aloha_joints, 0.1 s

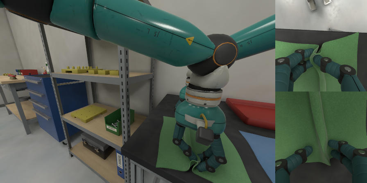R joints 96 44 -99 71 -76 67 159, 561 -172 17, 1 1 -100, 44 90 2, 33, tips 0 -26 145, 12 22 146, -12 27 147. L joints 102 15 -93 83 -85 71 153, 390 -106 18, 0 0 -100, 41 91 0, 0, tips 0 -7 139, 12 -20 146, -12 -18 146. Torso joints 480. Base. Head 5 15. Camera 201 8 234, 96 8 -26, 9 -100 0
[1.783, 0.255, -1.618, 1.443, -1.486, 1.233, 2.677, 0.00, 0.000, -0.007, 0.139, 0.012, -0.020, 0.146, -0.012, -0.018, 0.146, 1.669, 0.773, -1.724, 1.240, -1.331, 1.164, 2.776, 0.26, 0.000, -0.026, 0.145, 0.012, 0.022, 0.146, -0.012, 0.027, 0.147, 0.480, 0.000, 0.000, 0.000, 0.088, 0.262]

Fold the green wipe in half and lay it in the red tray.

[1.783, 0.252, -1.618, 1.440, -1.486, 1.233, 2.676, 0.00, 0.000, -0.016, 0.134, 0.012, -0.005, 0.140, -0.012, -0.003, 0.140, 1.667, 0.773, -1.725, 1.237, -1.332, 1.164, 2.773, 0.27, 0.000, -0.026, 0.145, 0.012, 0.025, 0.147, -0.012, 0.025, 0.147, 0.480, 0.000, 0.000, 0.000, 0.087, 0.262]
